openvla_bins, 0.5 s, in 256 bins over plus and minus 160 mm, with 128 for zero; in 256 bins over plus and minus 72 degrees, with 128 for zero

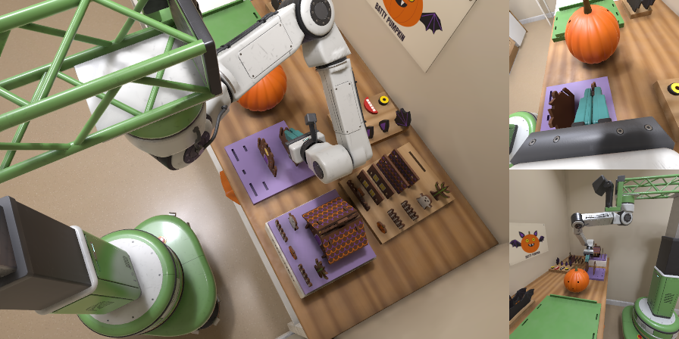R 104 -100 1059, -34 -40 85, 89 -42 16, 5. Base. Camera 1076, 0 -37 -93

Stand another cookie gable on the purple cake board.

129 129 130 128 128 128 55 128 128 128
